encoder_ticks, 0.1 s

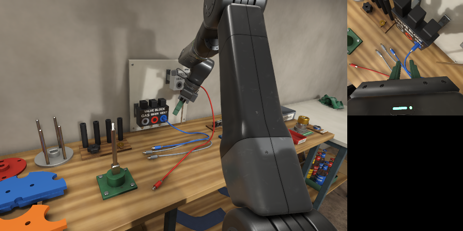R joints 16 47 59 24 67 -79, 680 -157 1048, 24 33 -91, 81 -58 0, 23. Torso joints 520. Camera -16 212 1360, 82 -42 -39, -43 -90 7
2235,2587,2719,2325,2812,1146,23,520

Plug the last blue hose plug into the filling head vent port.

2218,2604,2726,2327,2829,1055,23,520
